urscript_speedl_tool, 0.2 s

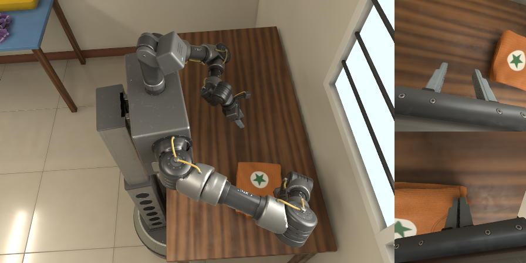R 295 1359 448, 0 100 0, 23 0 -97, 2. L 150 1240 832, 44 89 -8, -4 -7 -100, 50. Base. Camera 1427, -4 85 53, 100 4 0

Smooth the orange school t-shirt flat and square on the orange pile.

speedl(in_tool([0.001, 0.000, 0.010, 0.00, 0.00, 0.00]), a=5) # right
rq_move(245) # right
speedl(in_tool([0.000, 0.000, 0.000, 0.00, 0.00, 0.00]), a=5) # left
rq_move(138) # left
set_base([0.000, 0.000, 0.00])
